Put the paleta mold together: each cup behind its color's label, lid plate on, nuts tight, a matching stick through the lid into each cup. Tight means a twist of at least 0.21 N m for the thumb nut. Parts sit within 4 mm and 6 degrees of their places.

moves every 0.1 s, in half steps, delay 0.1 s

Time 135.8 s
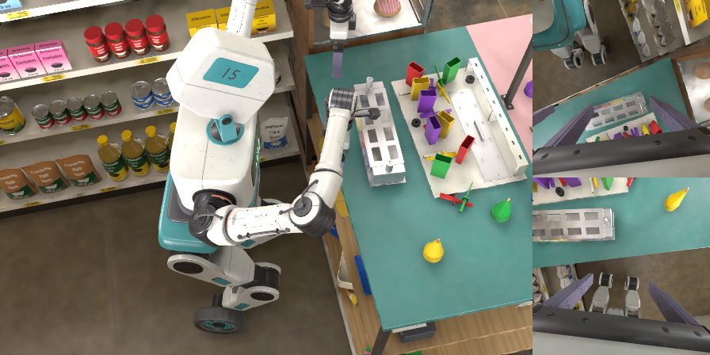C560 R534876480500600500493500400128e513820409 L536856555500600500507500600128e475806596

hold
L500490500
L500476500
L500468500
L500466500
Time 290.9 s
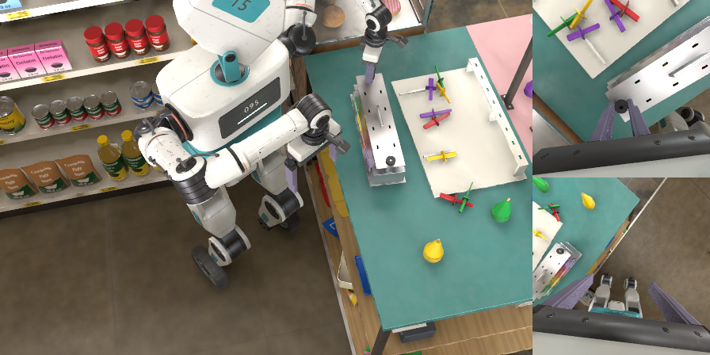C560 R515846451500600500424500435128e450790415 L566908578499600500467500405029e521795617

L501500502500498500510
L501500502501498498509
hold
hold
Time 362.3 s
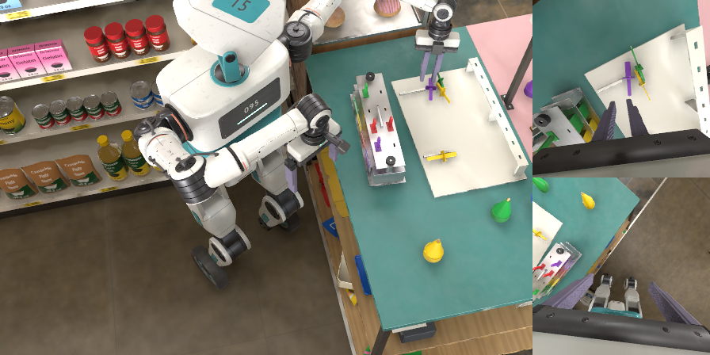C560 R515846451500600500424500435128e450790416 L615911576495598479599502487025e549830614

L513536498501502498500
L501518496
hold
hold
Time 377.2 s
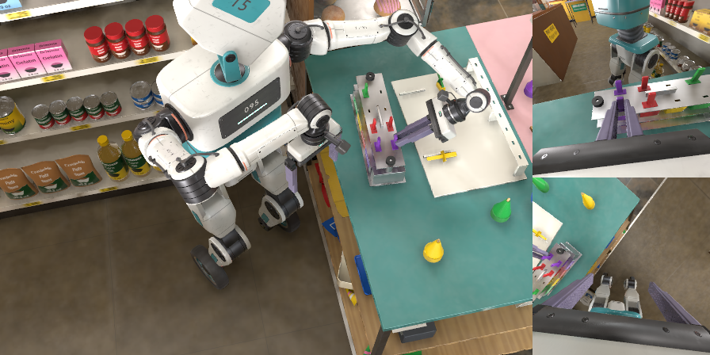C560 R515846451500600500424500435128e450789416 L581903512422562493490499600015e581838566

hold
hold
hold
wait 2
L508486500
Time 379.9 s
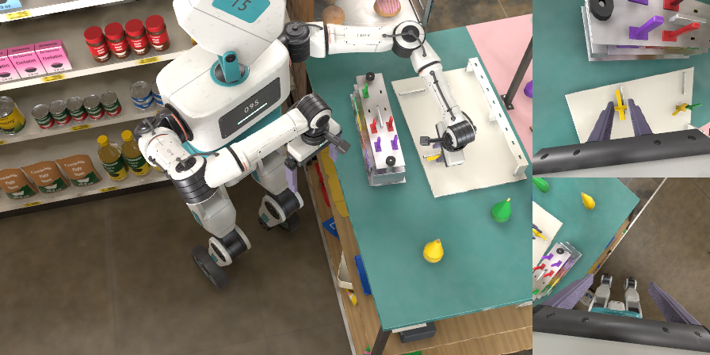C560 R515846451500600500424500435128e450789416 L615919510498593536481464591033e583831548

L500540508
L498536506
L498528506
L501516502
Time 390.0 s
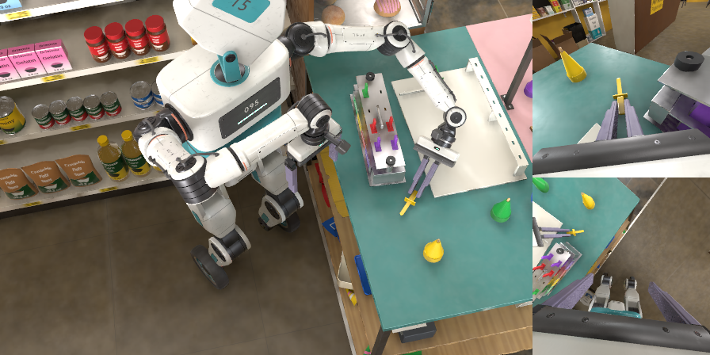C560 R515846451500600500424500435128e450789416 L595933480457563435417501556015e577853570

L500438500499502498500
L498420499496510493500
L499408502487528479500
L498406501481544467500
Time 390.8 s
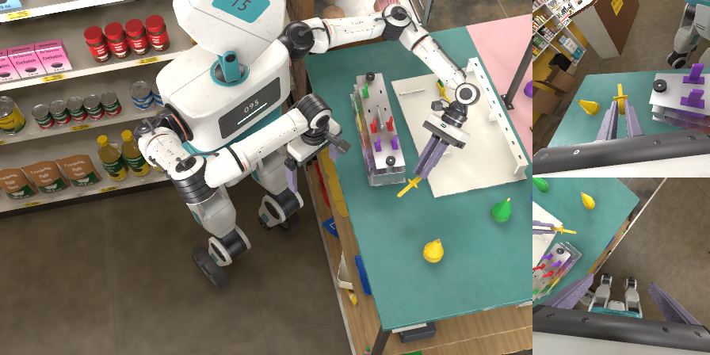C560 R515846451500600500424500435128e450789416 L594901481452566442452535580015e578842576

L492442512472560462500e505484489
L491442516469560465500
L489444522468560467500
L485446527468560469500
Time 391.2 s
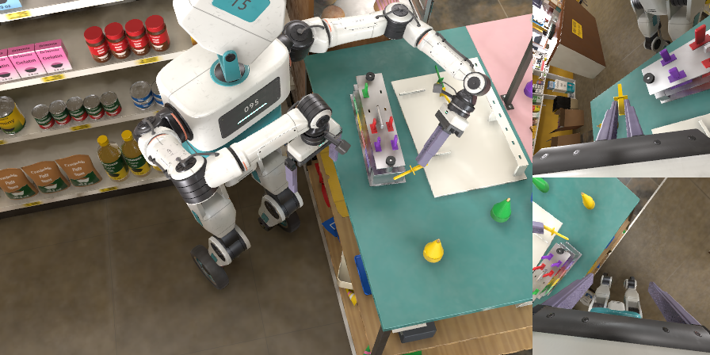C560 R515846451500600500424500435128e450789415 L593888484446568450504561579015e579838574

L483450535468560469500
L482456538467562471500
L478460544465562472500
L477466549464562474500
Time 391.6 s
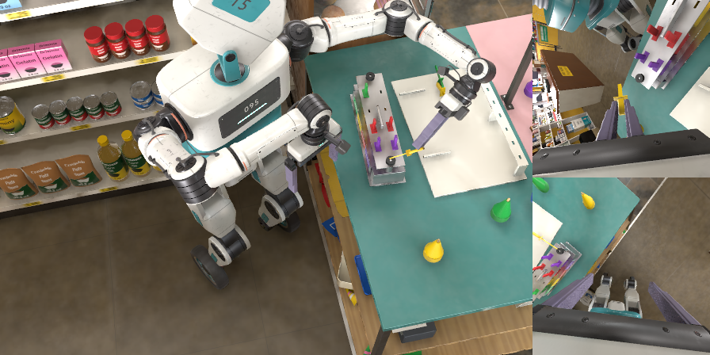C560 R515846451500600500424500435128e450789415 L589877491442570459551571549015e579836575

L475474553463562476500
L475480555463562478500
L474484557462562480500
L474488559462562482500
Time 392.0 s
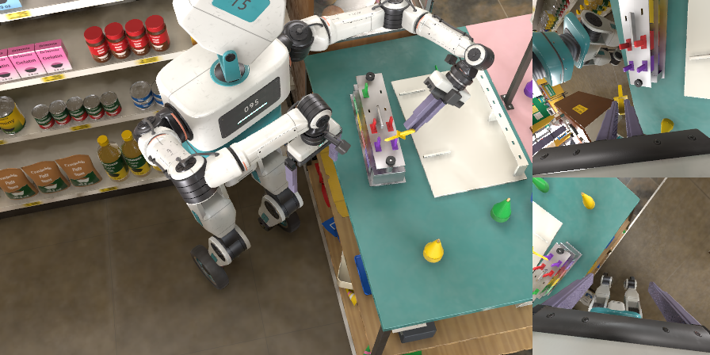C560 R515846451500600500424500435128e450789415 L584870503438571468576565498015e577835580

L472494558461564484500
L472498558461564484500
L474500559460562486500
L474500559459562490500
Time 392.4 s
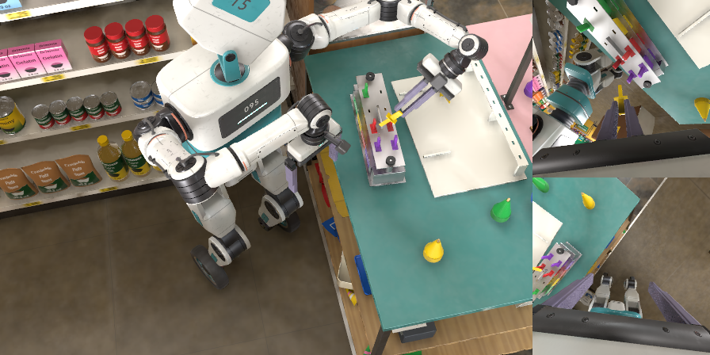C560 R515846451500600500424500435128e450789415 L578869516434572477569546445015e574833587

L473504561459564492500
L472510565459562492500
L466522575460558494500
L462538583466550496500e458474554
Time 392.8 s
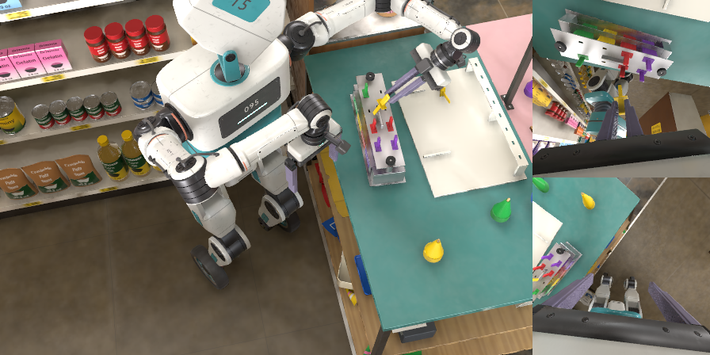C560 R515846451500600500424500435128e450789415 L572870529431571487536518408015e569830594

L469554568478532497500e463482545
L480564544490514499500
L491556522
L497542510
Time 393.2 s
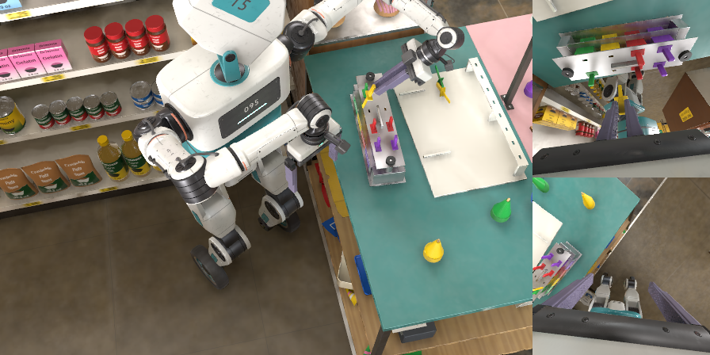C560 R515846451500600500424500435128e450789416 L565881544429570492511500401015e561826604

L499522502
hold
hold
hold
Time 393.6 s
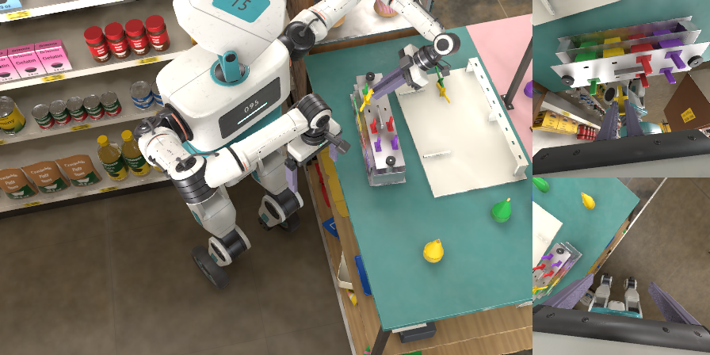C560 R515846451500600500424500435128e450789416 L564887545430571492511500401015e561826604

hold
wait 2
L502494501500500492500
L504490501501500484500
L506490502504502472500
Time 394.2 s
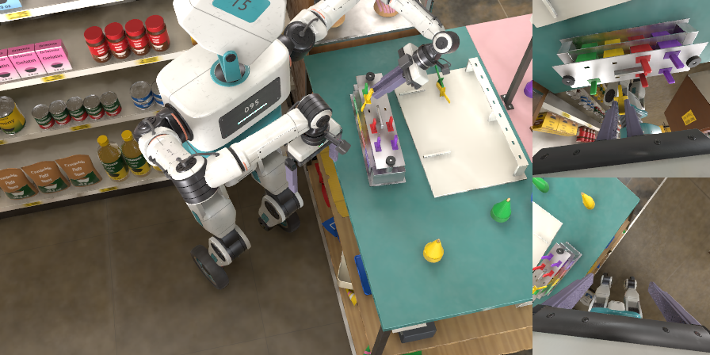C560 R515846451500600500424500435128e450789416 L565886545433574492511500401015e560825605

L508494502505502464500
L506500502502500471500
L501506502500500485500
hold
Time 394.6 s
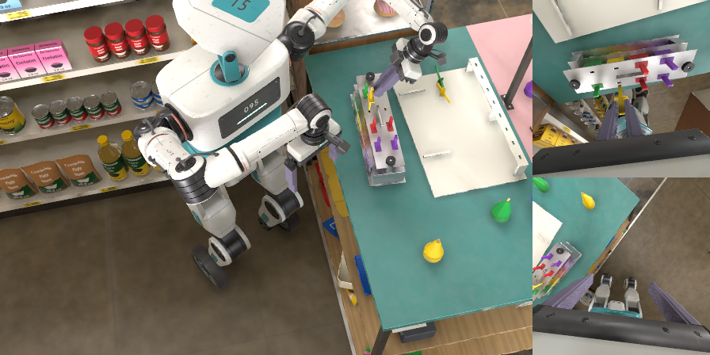C560 R515846451500600500424500435128e450789416 L566885546450587495510500401015e555822609

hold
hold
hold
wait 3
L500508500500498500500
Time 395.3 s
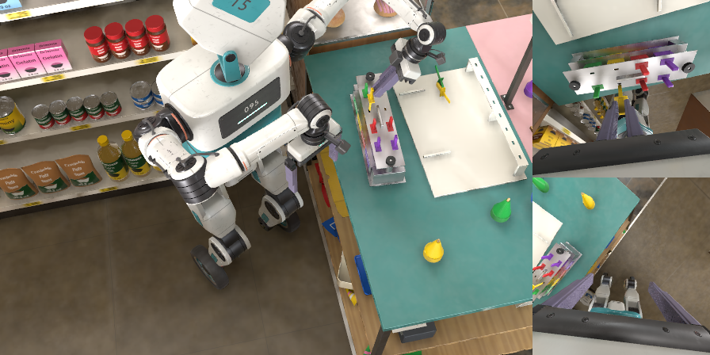C560 R515846451500600500424500435128e450789416 L566886546451587495510500401015e554822610

L499516502500496500500
L499524502500496500500
L500532500
L500544500
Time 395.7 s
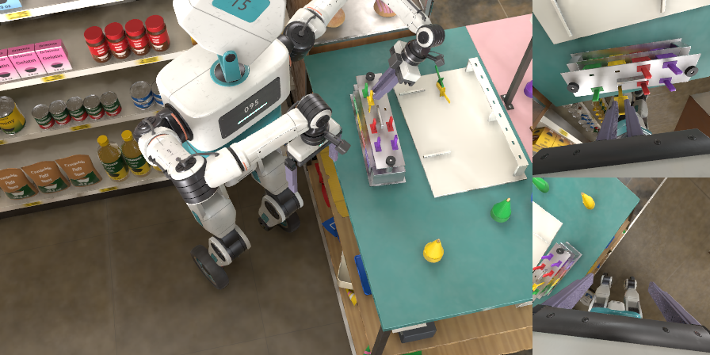C560 R515846451500600500424500435128e450789416 L566890546451587494512500401015e554822610

L500552500
L500548500
L501536498
L500520500
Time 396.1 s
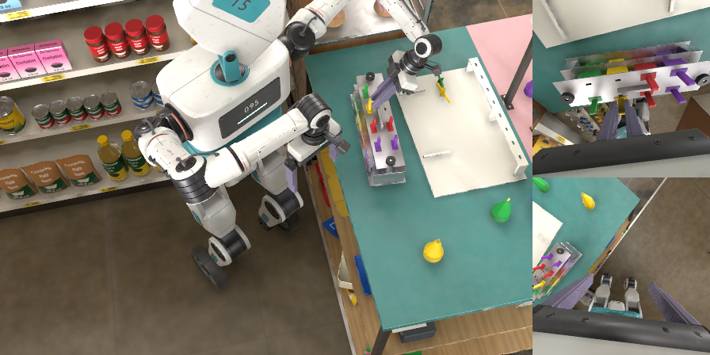C560 R515846451500600500424500435128e450789416 L566900546451587494512500401015e556822609

hold
hold
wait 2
L502502501502500499515
hold
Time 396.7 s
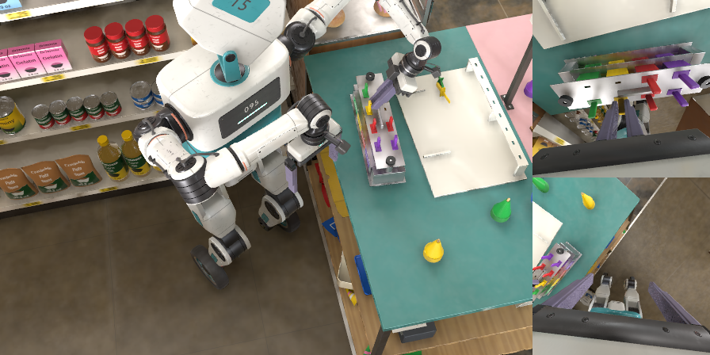C560 R515846451500600500424500435128e450789416 L566902546451587494512500401015e556822608

L500502500500500500500
hold
hold
hold
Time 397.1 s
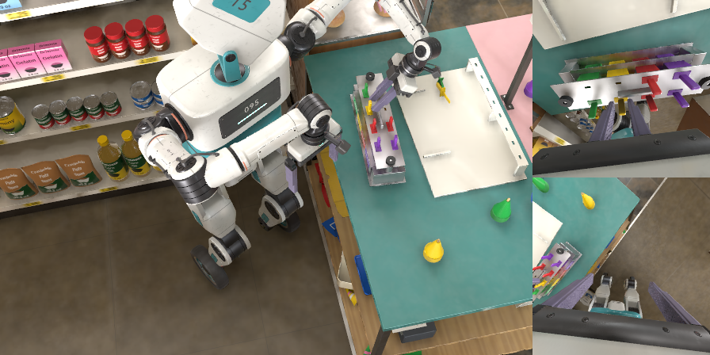C560 R515846451500600500424500435128e450789416 L566902546451587494512500401030e556822608

R485504493
R467508486
R443512474
R425516464
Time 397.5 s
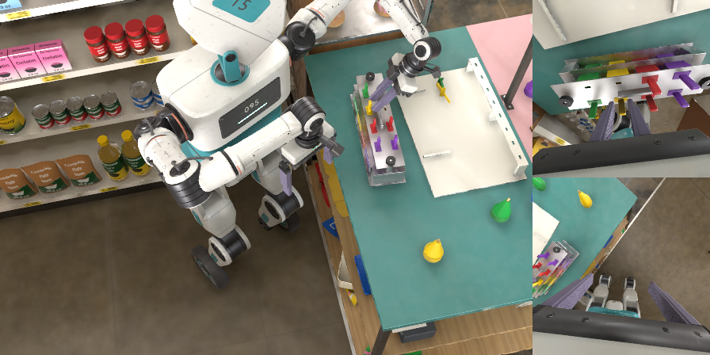C560 R510847449500600500424500435128e447790413 L566902546451587494512500401030e556822608

R414518459
R407520457
R405522456e401522468
R405522456e399524475
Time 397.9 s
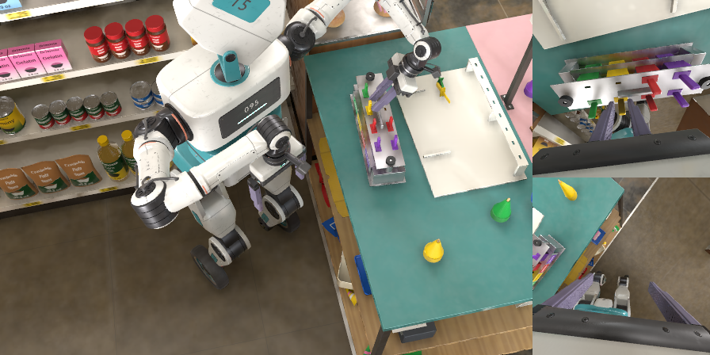C560 R491852440501600500424501435128e429794404 L566902546451587494512500401030e556822608

R403522456e396532483
R402522457
R404520458
R404520458
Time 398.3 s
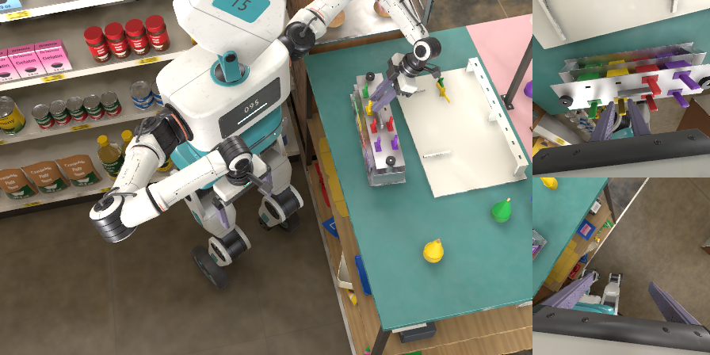C560 R469857430501600500424501435128e405802400 L566902546451587494512500401030e556822608

R402522457
R402522457
R402520459
R403520460
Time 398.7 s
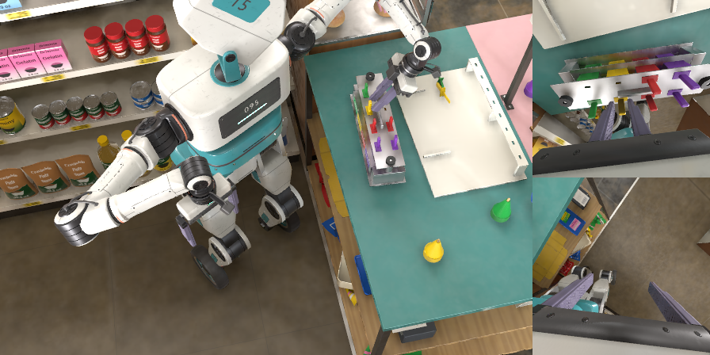C560 R448862421501600500424501435128e380814403 L566902546451587494512500401030e556822608

R412518460
R423516466
R443512474
R464508483
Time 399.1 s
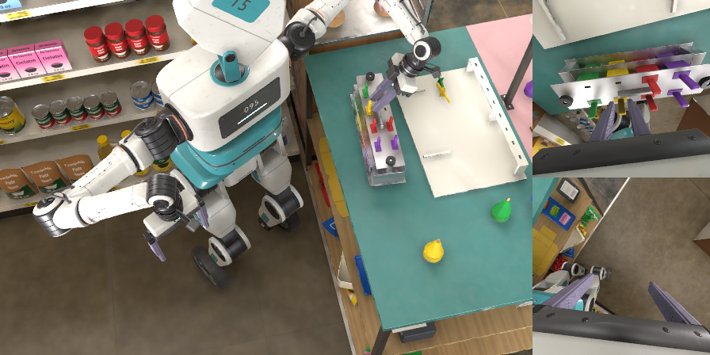C560 R429866414501600500424501435128e361826415 L566902546451587494512500401030e556822608

R482504490
hold
hold
hold
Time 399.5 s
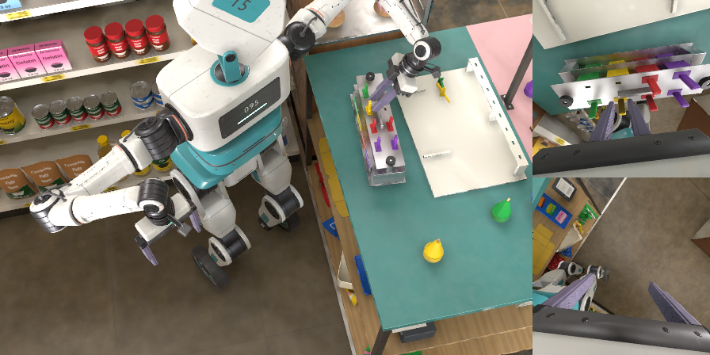C560 R426866412500600500424500435128e357829419 L566902546451587494512500401030e556822608

L504484499
L510470501
L524460510
L542458519503500497495
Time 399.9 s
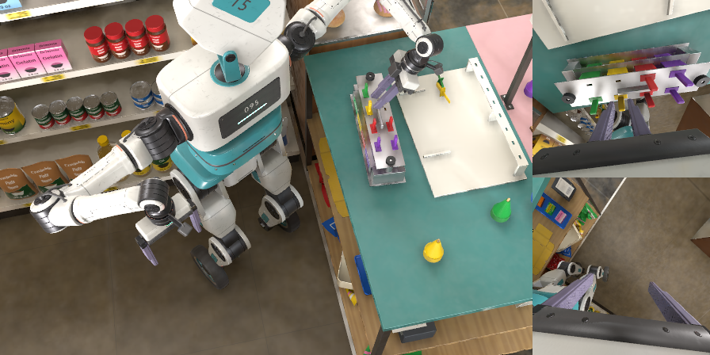C560 R426866412500600500424500435128e357828418 L567897546451587494512500401030e556822608

L566476537507500490500
L585498551511500485500
L593514558514500481500
L595520558517500478500
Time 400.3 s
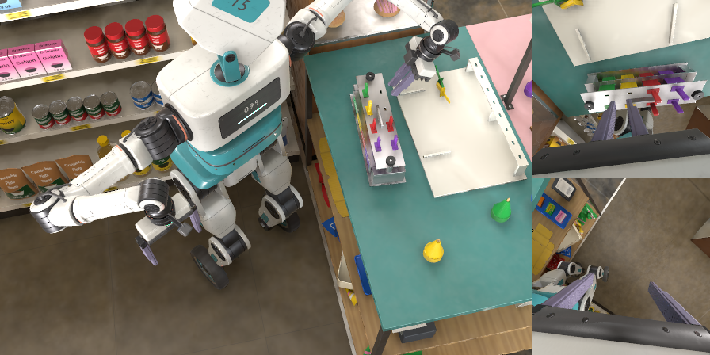C560 R426866412500600500424500435128e357828418 L583893555459591499513505401025e557823608

L593524558518500474500
L593526558516500474500
L593528558516500474500
L593530560516500476500
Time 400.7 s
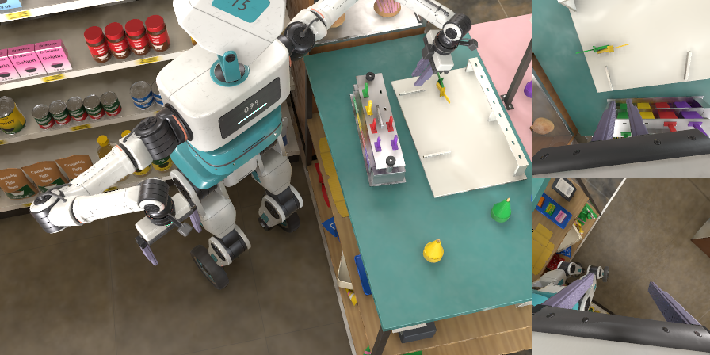C560 R426866412500600500424500435128e357828418 L604899568475596511515515402025e560824605

L593532558513500477500
L587536556510500480500
L574540552506500487500
L558544543
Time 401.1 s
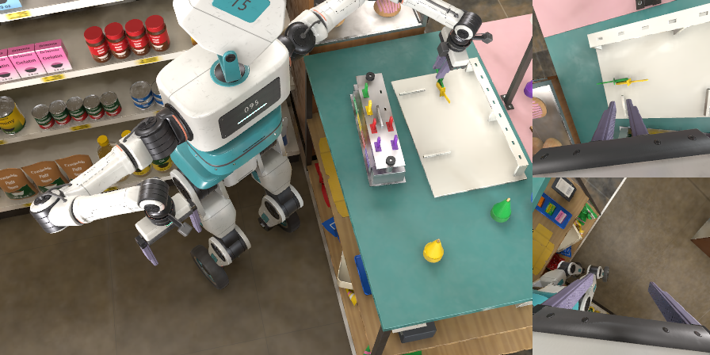C560 R426866412500600500424500435128e357828419 L623906581489598519519521404025e563827601

L533542529
L510534514
L501520504
hold
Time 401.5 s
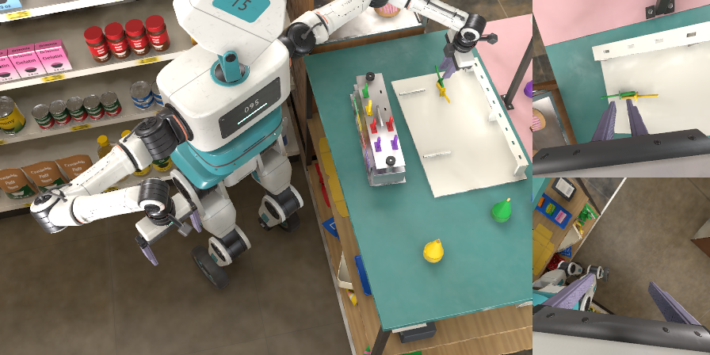C560 R426866412500600500424500435128e357828419 L629914586490598519519521404025e567830598

hold
hold
hold
L499510502502500494500
L496520505503500490500
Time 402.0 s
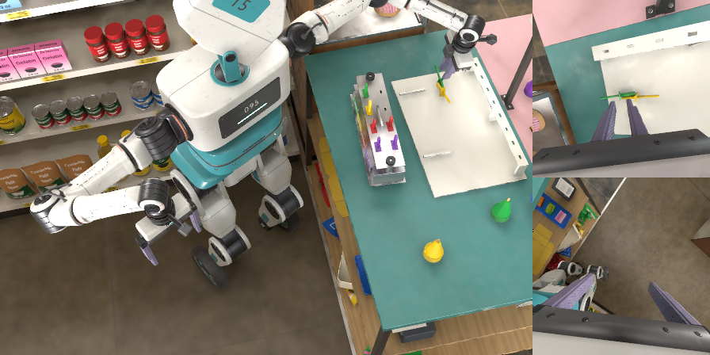C560 R426866412500600500424500435128e357828418 L629914586491598520519521404025e567830598

L494526506
L496532507501500498500
L498534506
L498530508
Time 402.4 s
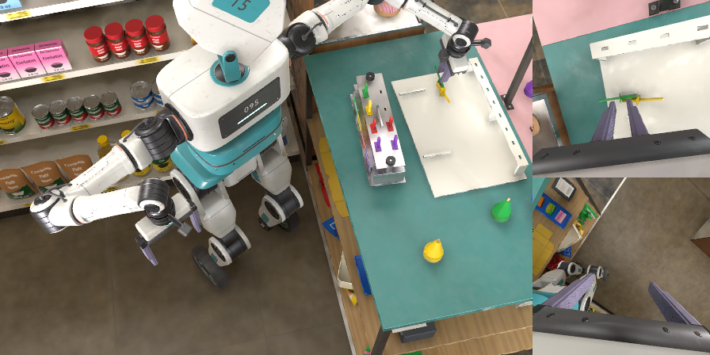C560 R426866412500600500424500435128e357828418 L628921587495598521520522404025e565829599

L498524506
L497520503
L498512501
hold
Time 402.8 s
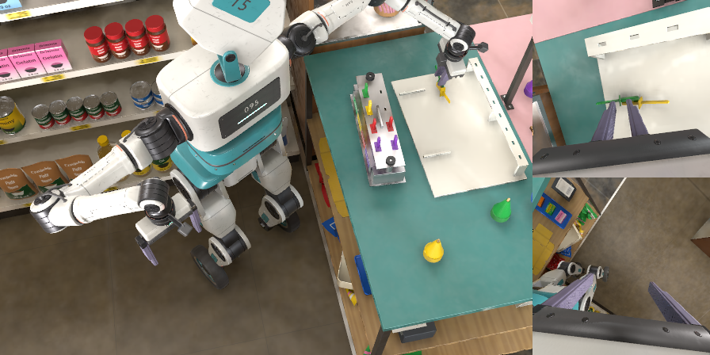C560 R426866412500600500424500435128e357828418 L627926588495598521520522404025e566830599

hold
L502500501500500500475
hold
hold
hold
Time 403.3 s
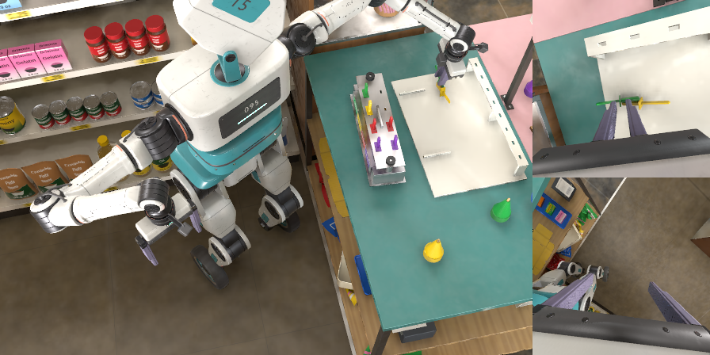C560 R426866412500600500424500435128e357828418 L627926589495598521520522404010e566830598

hold
hold
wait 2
L512490502
L522480505
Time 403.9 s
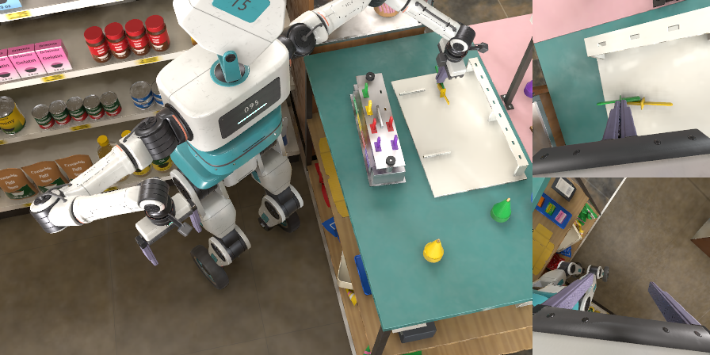C560 R426866412500600500424500435128e357828418 L628926589495598521520522404002e566830598

L518460503
L509440497500504500500
L501430469500516500500
L496436438499532502500
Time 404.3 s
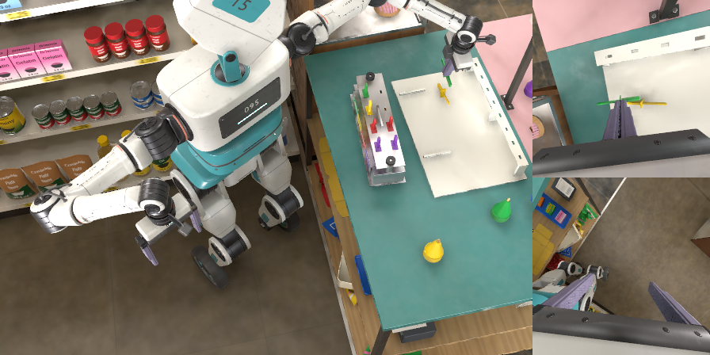C560 R426866412500600500424500435128e357828418 L631915588496598521517521404002e566830598

L495458415498546499500
L494484398498554499500
L494500391500558500500
L494510391501558498500
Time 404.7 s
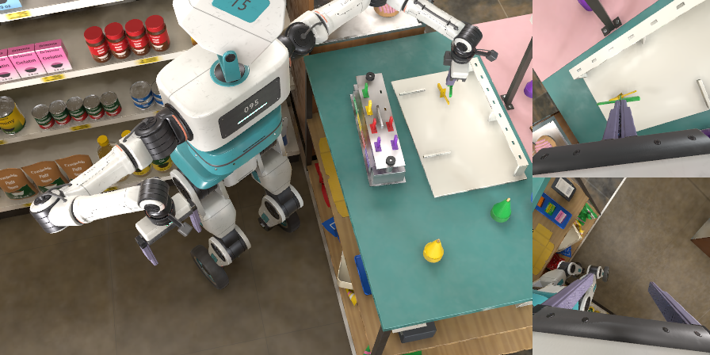C560 R426866412500600500424500435128e357828418 L630908568504598520481521404002e567830598

L493520393501554498500
L493530400502546499500e526522462
L495544421502528499500
L497552443500512500500
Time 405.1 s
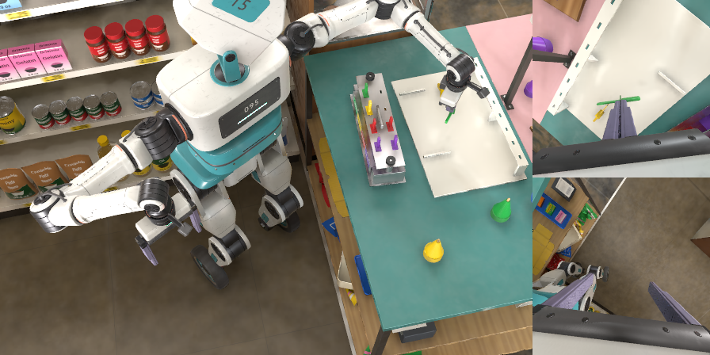C560 R426866412500600500424500435128e357828418 L628913545513597519447523418002e572835590

L496550472498502501500
L499536489
L500520500
L500506500500500500500
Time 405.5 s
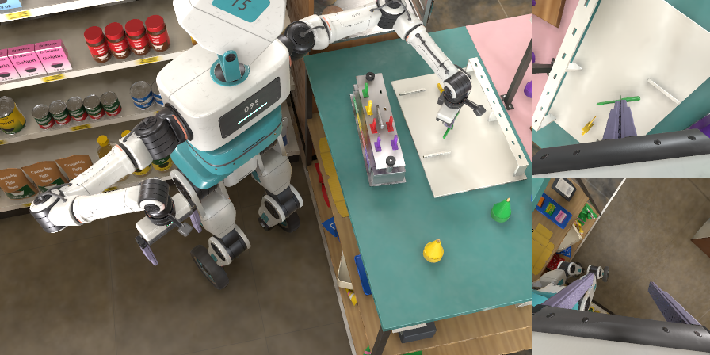C560 R426866412500600500424500435128e357828419 L628922539513598518445522419002e574839585

hold
hold
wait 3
L501504504
L500510506
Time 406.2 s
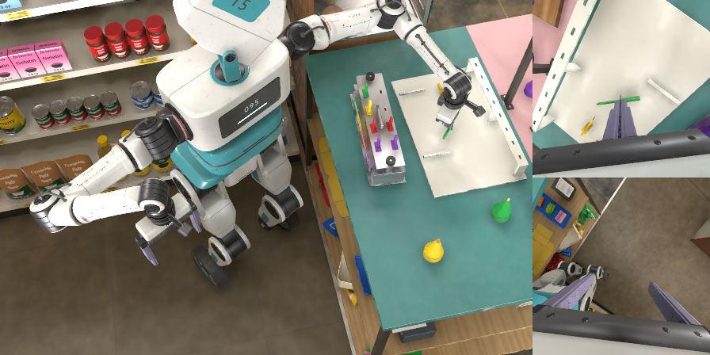C560 R426866412500600500424500435128e357828419 L628923539513598518445522419002e574839585

L501516504
L501518502
L500512500
hold
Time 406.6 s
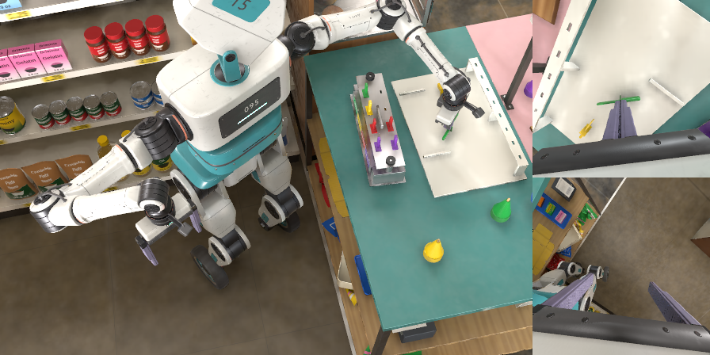C560 R426866412500600500424500435128e357828419 L628926540512597518445522419002e574840585

hold
hold
hold
L500500500500500500515
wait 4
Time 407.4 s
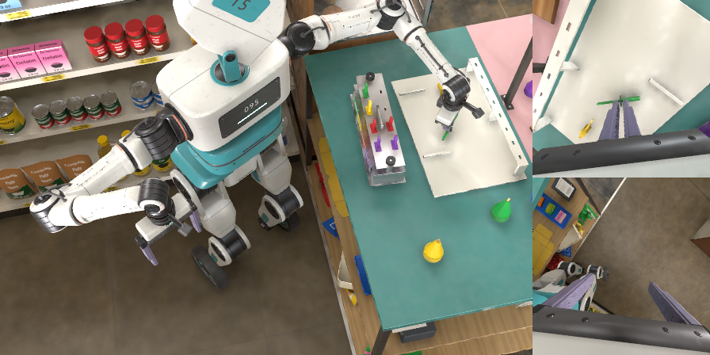C560 R426866412500600500424500435128e357828419 L628926540513597518445522419017e574840584

hold
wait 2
L497482495
L495464494500498500513
L496452507497484497500
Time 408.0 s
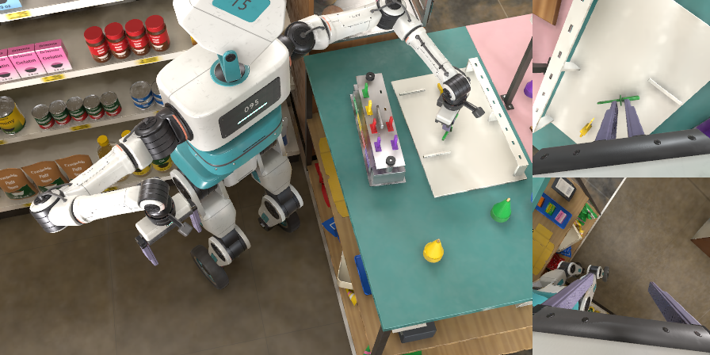C560 R426866412500600500424500435128e357828419 L628923540513597518445522419017e574840585

L495452524493464496500
L498464533489444495500
L500480535487430494500
L501490538487424494500
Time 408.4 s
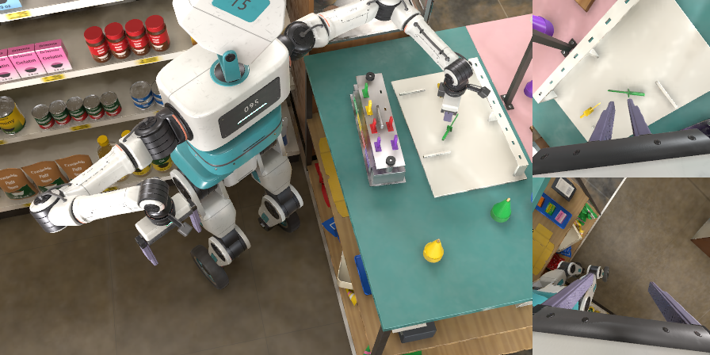C560 R426866412500600500424500435128e357828419 L627914545511598516475518405030e572836590

L501492538489424495500
L501494538489424495500
L502494536491424495500
L501494538491424495500
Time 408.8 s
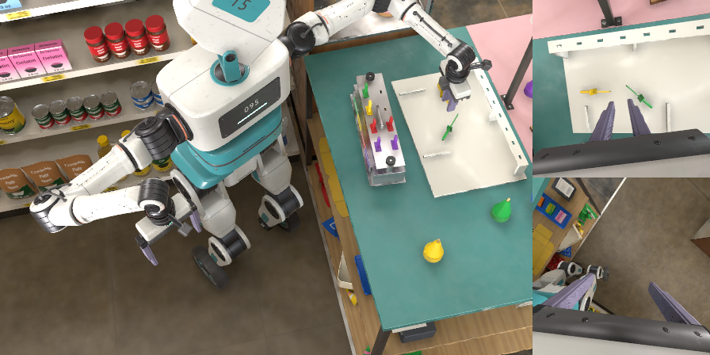C560 R426866412500600500424500435128e357828419 L627913553507599512534509406030e569832595

L501496538490422497500
L501496538492422498500
L502496536494424498500
L502498536494424498500
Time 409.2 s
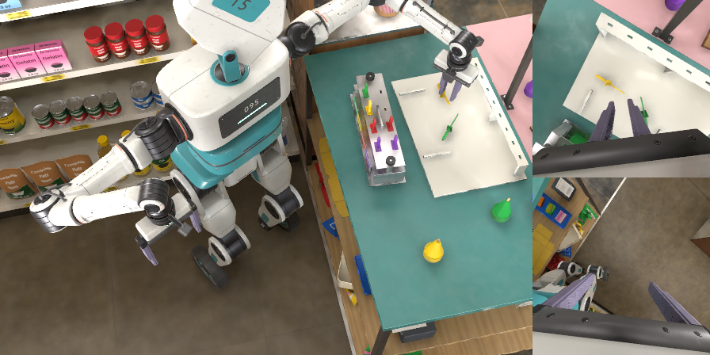C560 R426866412500600500424500435128e357828419 L628912562503600509581503441030e566829598

L500498540494422500500
L500500542494422500500
L502502547496428501500e490496514
L504510562498446501500e488496513
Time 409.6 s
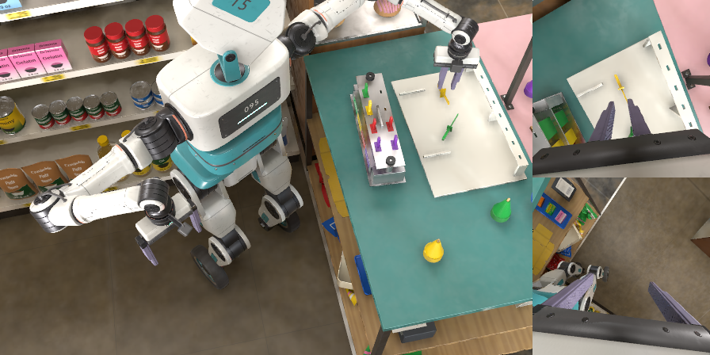C560 R426866412500600500424500435128e357828419 L628911571499600505600501496030e564827601

L505520573500468500500e488494513
L503530553500486500500
L500532521
L499522504
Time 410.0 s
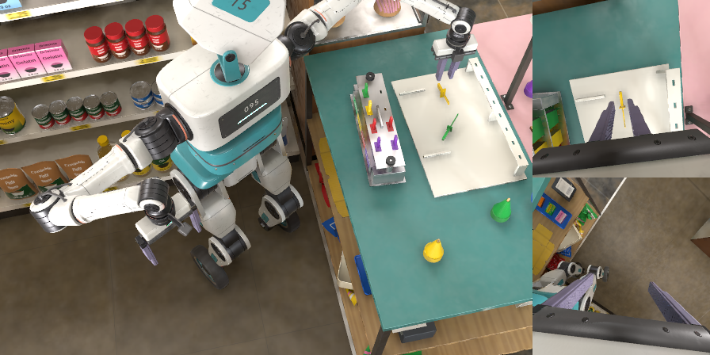C560 R426866412500600500424500435128e357828419 L628916583498600503598502518030e562826603

hold
hold
hold
hold
L500510500501502504500
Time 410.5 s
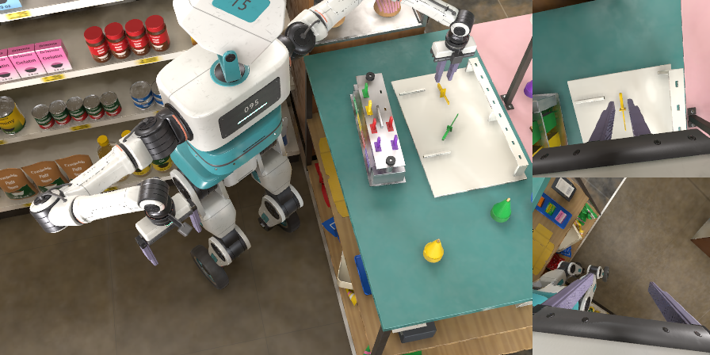C560 R426866412500600500424500435128e357828419 L628918583498600503598502518030e562826603

L498522499500502508500
L498532499500502506500
L499534502
L499532502
